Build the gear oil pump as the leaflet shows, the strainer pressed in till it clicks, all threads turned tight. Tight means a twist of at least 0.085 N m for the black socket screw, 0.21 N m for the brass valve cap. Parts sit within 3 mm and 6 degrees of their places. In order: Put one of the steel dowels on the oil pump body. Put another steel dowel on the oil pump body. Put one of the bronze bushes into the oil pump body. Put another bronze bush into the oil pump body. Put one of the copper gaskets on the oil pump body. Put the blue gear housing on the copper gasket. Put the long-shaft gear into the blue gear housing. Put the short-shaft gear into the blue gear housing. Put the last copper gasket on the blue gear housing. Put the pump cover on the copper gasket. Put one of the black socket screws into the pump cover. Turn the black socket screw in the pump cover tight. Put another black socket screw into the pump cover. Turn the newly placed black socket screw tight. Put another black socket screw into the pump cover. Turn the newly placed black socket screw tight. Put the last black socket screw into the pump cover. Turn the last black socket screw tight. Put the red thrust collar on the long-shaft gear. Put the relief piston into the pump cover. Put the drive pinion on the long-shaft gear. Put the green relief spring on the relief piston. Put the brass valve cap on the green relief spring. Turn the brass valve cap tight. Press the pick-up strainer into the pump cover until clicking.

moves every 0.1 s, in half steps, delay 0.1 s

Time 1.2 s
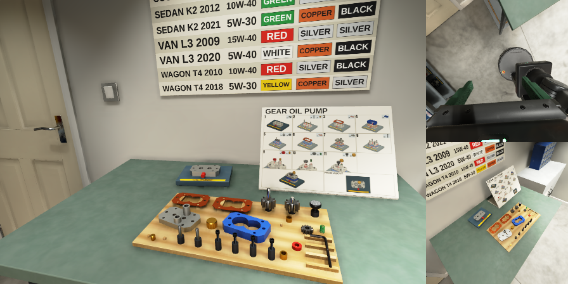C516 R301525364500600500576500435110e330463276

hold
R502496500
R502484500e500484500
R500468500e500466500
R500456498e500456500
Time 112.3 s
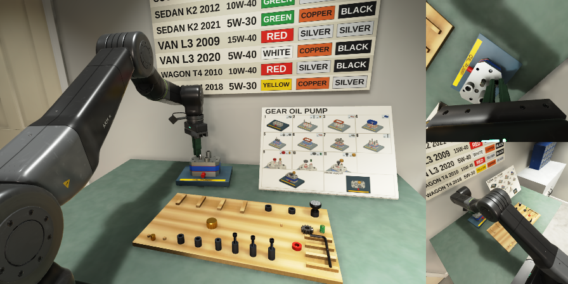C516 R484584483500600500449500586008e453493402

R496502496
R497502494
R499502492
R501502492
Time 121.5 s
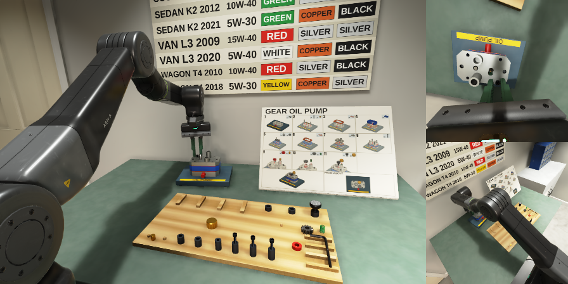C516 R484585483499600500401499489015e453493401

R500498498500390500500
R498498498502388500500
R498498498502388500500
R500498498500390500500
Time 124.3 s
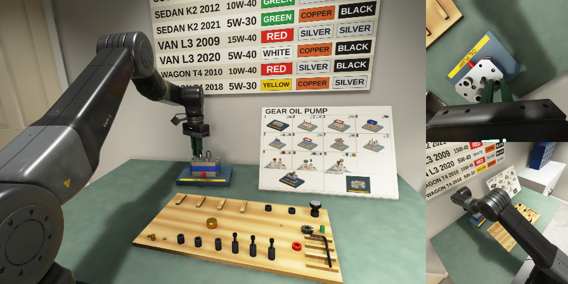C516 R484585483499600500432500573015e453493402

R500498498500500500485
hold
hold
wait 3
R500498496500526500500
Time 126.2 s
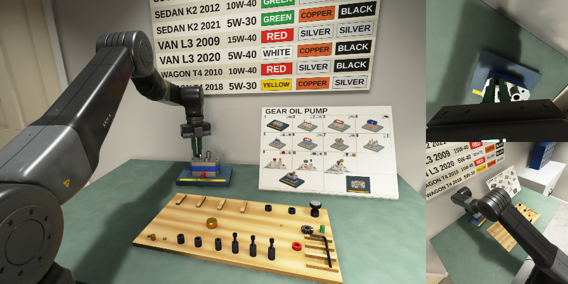C516 R483585483499600500598501522009e453493401

R502498500500610500500
R502498500500610500500
R502498500500612498500
R502498498500612498500
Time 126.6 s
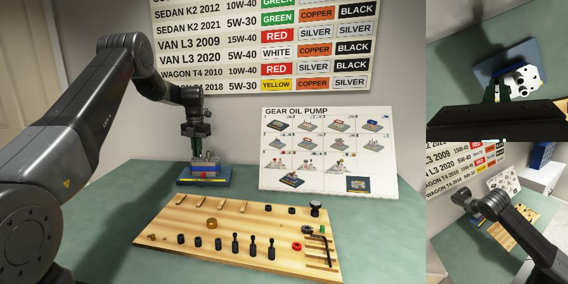C516 R483585483499600500582501442009e453493402

R502498498500612500500
R502498498500612500500
R502498498500610498500
R502498498500610498500
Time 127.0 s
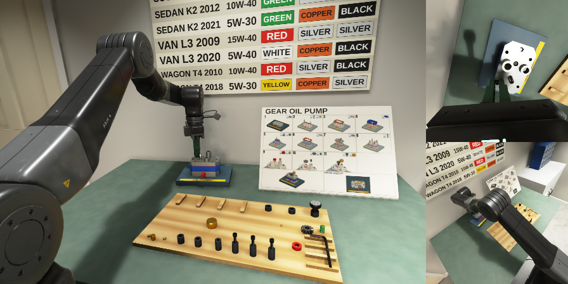C516 R483585483499600500512500401009e453493402

R502498498500612500500
R502498498500612500500
R502498498500610500500
R502498496500610500500
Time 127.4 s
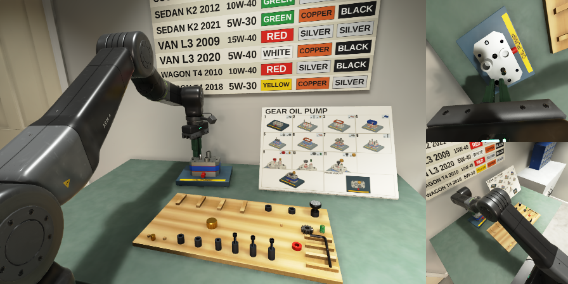C516 R483585483499600500434500425009e453493402

R502498496498612500500
R502498496498588500500
R502498496500542500500
hold
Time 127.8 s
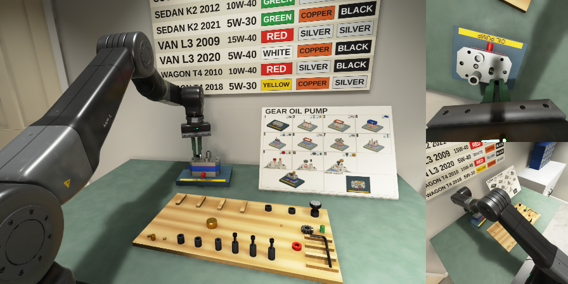C516 R483585483499600500400499491009e453493402

hold
R502498496500500498510
R502498496500500498506
hold
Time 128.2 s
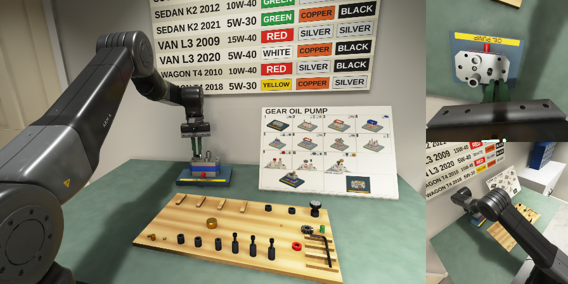C516 R483585483500600501400500496009e453493401

R500498496498498500500
hold
hold
R500500498500492500500
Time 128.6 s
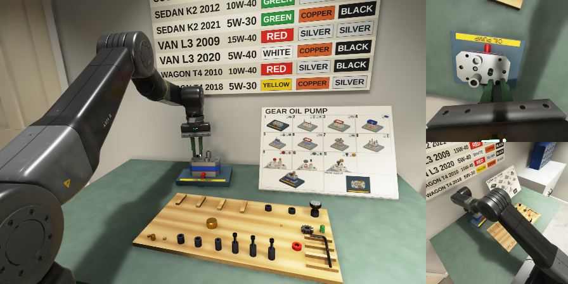C516 R484585483500600500400500496015e453493402

R500498498500454500500
R500498498502412500500
R498498498502392500500
R500498498500390500500
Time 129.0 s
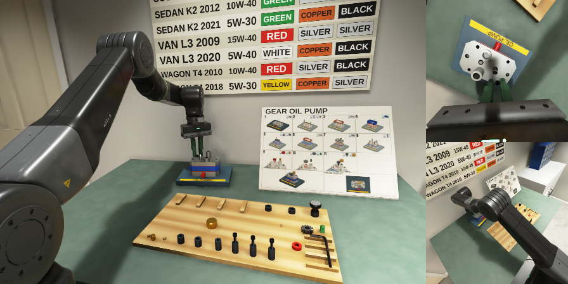C516 R484585483500600500411500454015e453493402

R500498498500388500500
R500498498500388500500
R498498498500390500500
R498498498502390500500
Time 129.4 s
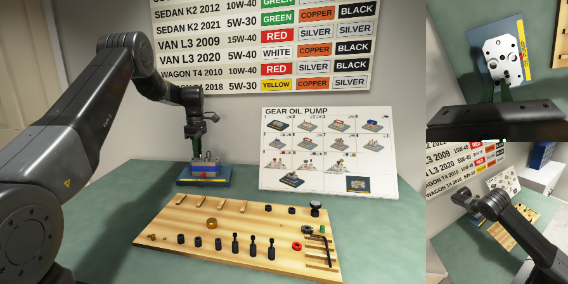C516 R484585483500600500475500403015e453493402

R500498498502388500500
R500498498500388500500
R500498498500388500500
R500498498500388500500
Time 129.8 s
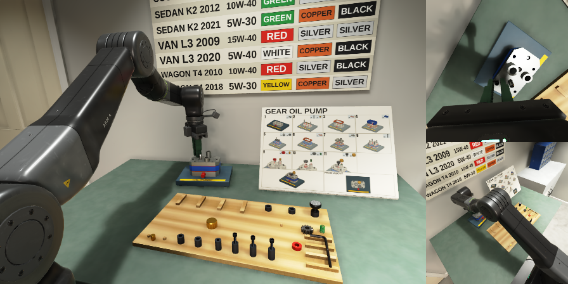C516 R484585483500600500555500416015e453493402

R500498498500390500500
R498498498500390500500
R498498498500388500500
R500498498502388500500
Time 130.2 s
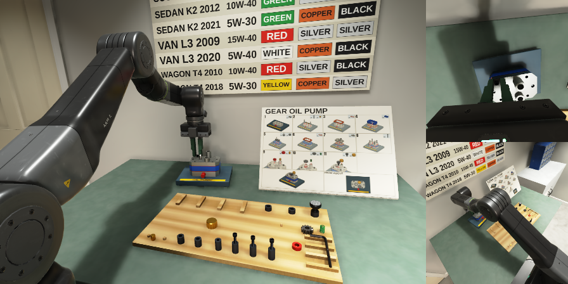C516 R484585483500600500599500484015e453493402

R500498498502390500500
R500498496500390500500
R500498498500388500500
R500498498500388500500
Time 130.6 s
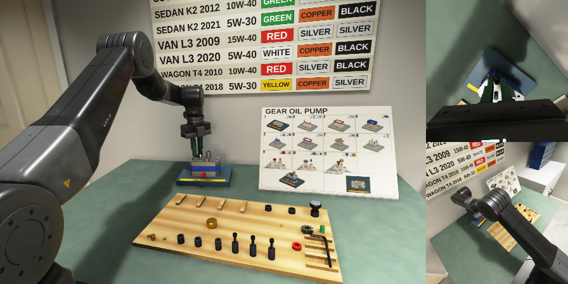C516 R484585483499600500578501563015e453493402

R500498498502390500500
R498498498502390500500
R500498498502388500500
R500498498500388498500
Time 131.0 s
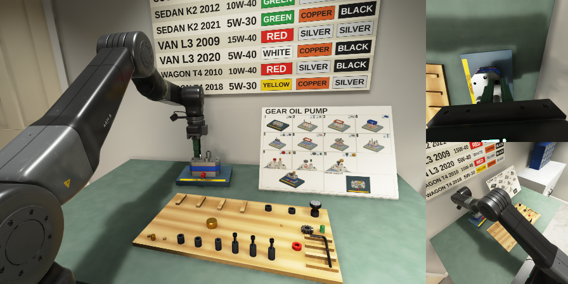C516 R484585483499600500506500600015e453493402

R500498498500390498500
R498498498500396500500
R500498498502434502500
hold
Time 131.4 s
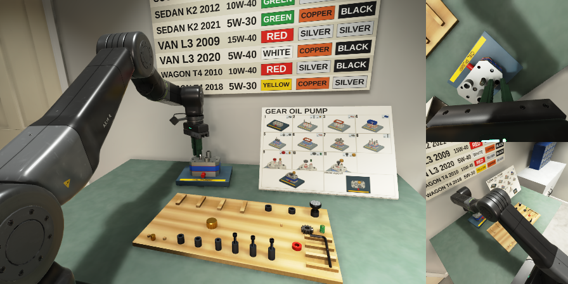C516 R484585483500600500434500576015e453493402

R500498496500498500500
hold
R498498498500500500485
hold
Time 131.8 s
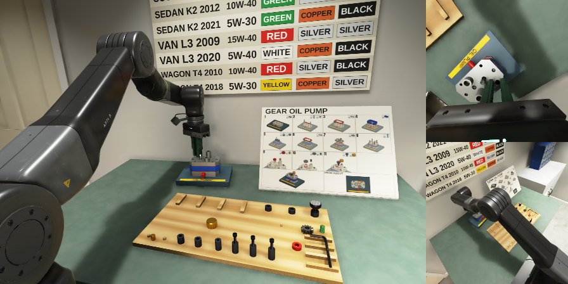C516 R484585483499600500432500573015e453493402

hold
hold
R500500498500508500500
R500500498500546500500
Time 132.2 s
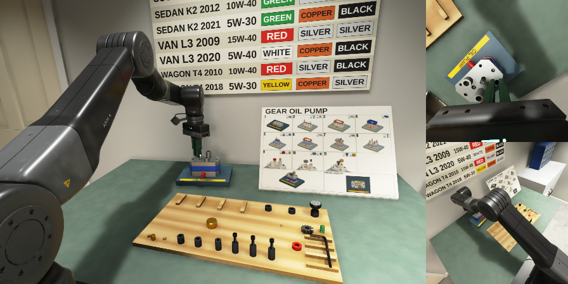C516 R483585483499600500432499573008e453493402

R500500498500588500500
R500500498500608500500
R500500498498610500500
R500500498498610500500
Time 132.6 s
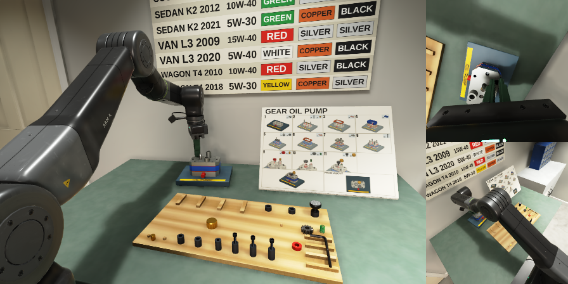C516 R483585483499600500490499599008e453493401

R500500498500612500500
R500500498500612500500
R500500498498610500500
R500500498498610500500
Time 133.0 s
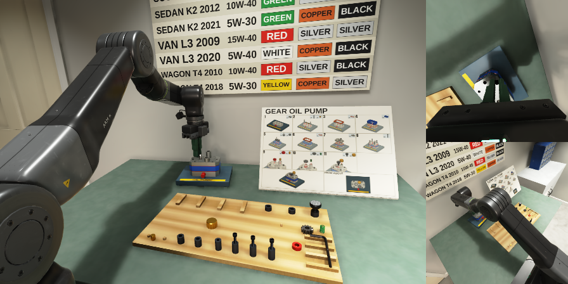C516 R483585483499600500567500575008e453493401

R500500498500612500500
R500500498500612500500
R502500498500612500500
R502500498500610500500
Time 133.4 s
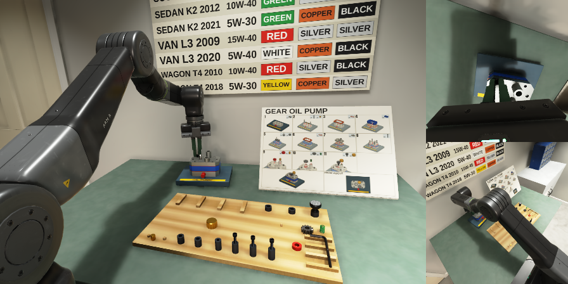C516 R483585483499600500600501501008e453493401

R502500498500610500500
R502500498498612500500
R502500498498612500500
R502500498500612500500
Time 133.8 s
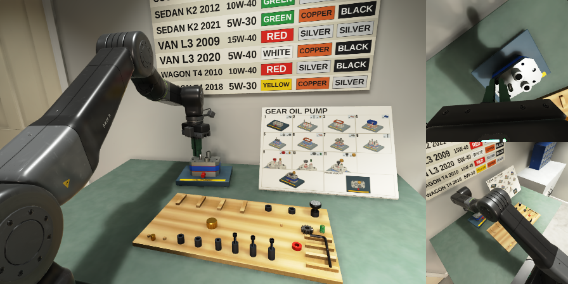C516 R483585483499600500568500426008e453493402

R502500498500612500500
R502500498500610500500
R502500498500610498500
R502500498500612498500
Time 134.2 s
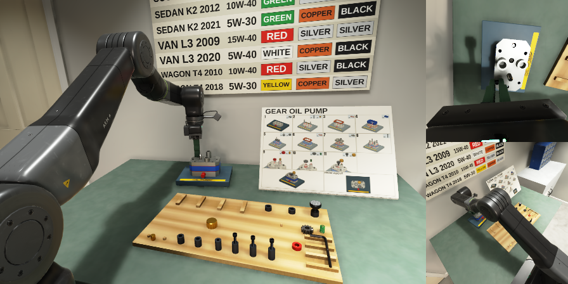C516 R483585483499600500491500400008e453493402

R502500498500612500500
R502500498500612500500
R502500498498610500500
R502500498498610500500
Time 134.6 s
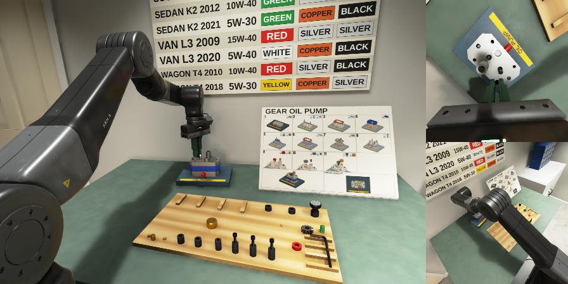C516 R483585483499600500420500440008e453493402

R502500498500604500500
R502500498500566498500
R502500498500524498500
hold
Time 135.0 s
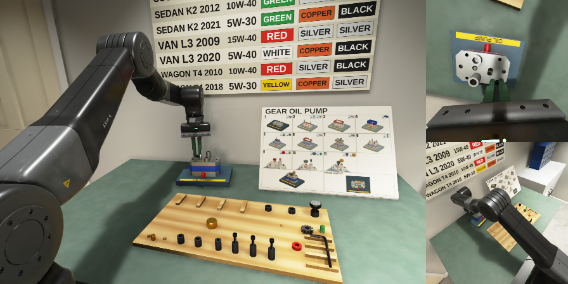C516 R483585483500600500400500496008e453493402

hold
R502500498500498500510
R502500498500498500507
hold
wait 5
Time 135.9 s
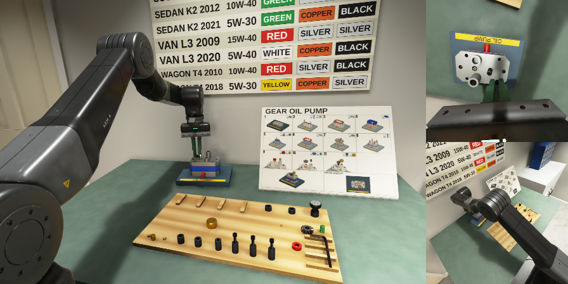C516 R484585483499600500400499496014e453493402

R500498496500492500500
R498496496502454500500
R498498498502412500500
R498498498500392500500
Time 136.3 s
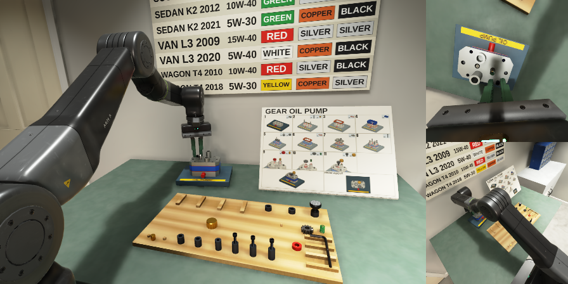C516 R484585483499600500404499473015e453493402

R500498500500388500500
R500498498502388500500
R500498496502390500500
R500498498500390500500
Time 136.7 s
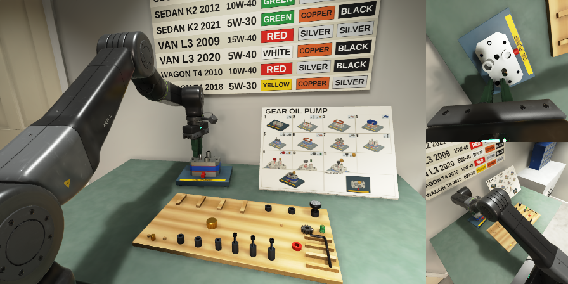C516 R484585483500600500456500410015e453493402

R500498500500388500500
R498498498500388500500
R498498496502390500500
R500498498502390500500
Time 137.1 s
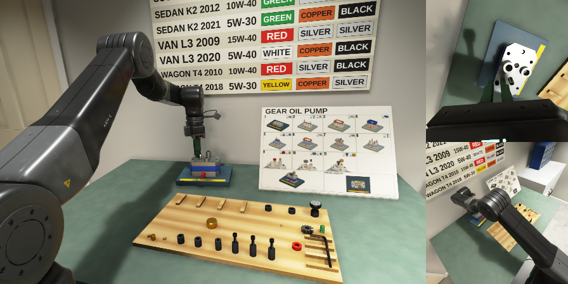C516 R484585483500600500536500407015e453493402

R500498498500388500500
R500498498500388500500
R500498498500388500500
R500498498500390500500
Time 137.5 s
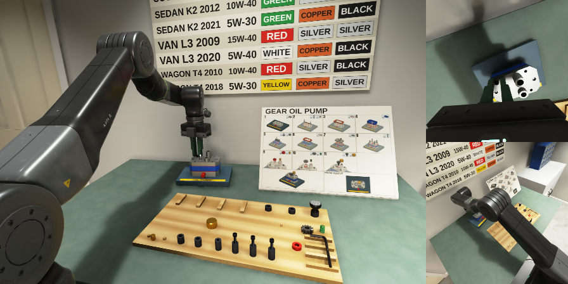C516 R484585483499600500593501465015e453493402

R498498498502390500500
R498498498502388500500
R500498498500388500500
R500498498500390500500
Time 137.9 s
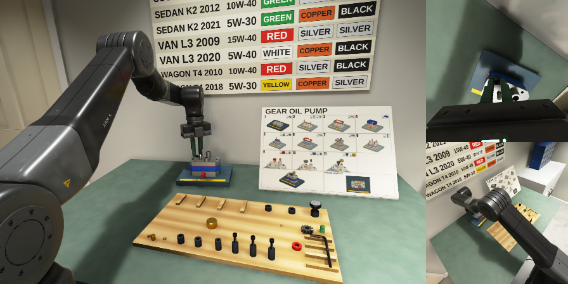C516 R484585483499600500589501546015e453493401

R500498498502390500500
R500498498502388500500
R500498498500388498500
R500498498500388498500
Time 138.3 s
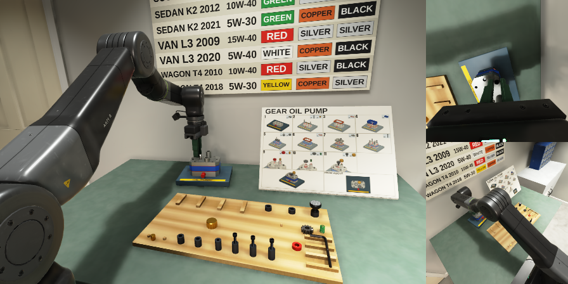C516 R484585483499600500526500597015e453493402

R498498498502396500500
R500498498502436500500
R500498498500478500500
hold
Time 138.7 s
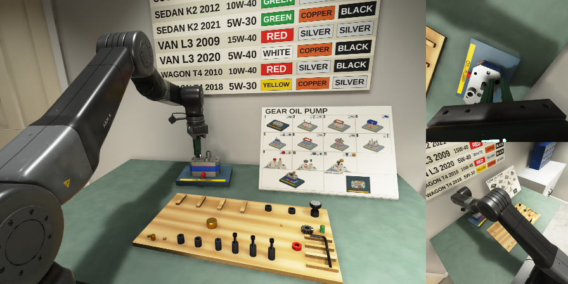C516 R484585483500600500467500594015e453493401

hold
R500498496500500500485
hold
R500498498
hold
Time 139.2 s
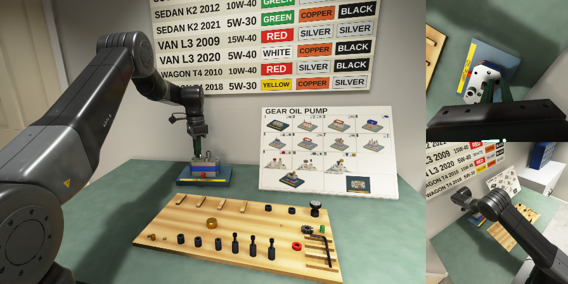C516 R484585483500600500467500594011e453493402

hold
hold
R498498498500508500500
R498498498500546500500
R498500498500588500500
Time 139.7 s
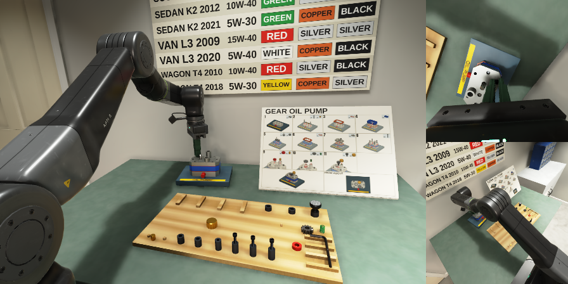C516 R484585483500600500473500596008e453493402

R500498498500608500500
R500498498500610500500
R500498498500610500500
R500498498500612500500
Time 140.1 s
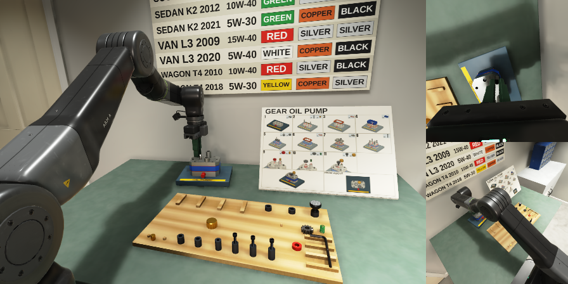C516 R484585483500600500550500587008e453493401

R500500500500612500500
R500500500500610500500
R500498500500610500500
R500498500500612500500
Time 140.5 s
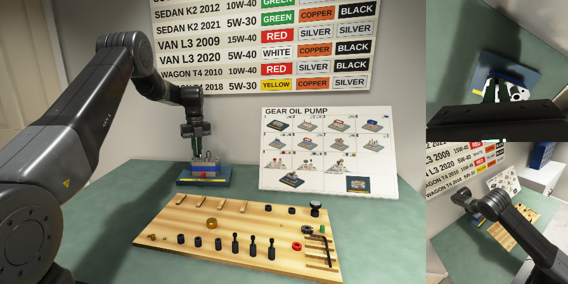C516 R483585483500600500598500522008e453493402

R500498500500612500500
R502500500500612500500
R502500500500612500500
R502500500500610500500
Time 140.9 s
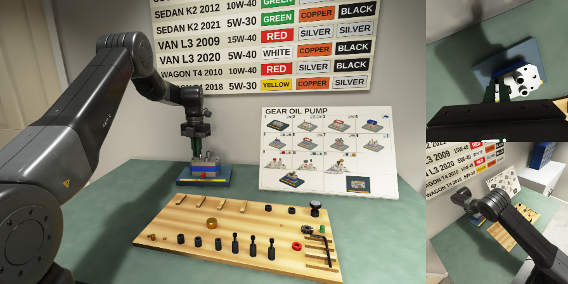C516 R483585483500600499581500442008e453493402

R502500500500610500500
R502498498500612498500
R504498498500612498500
R504500498500610498500
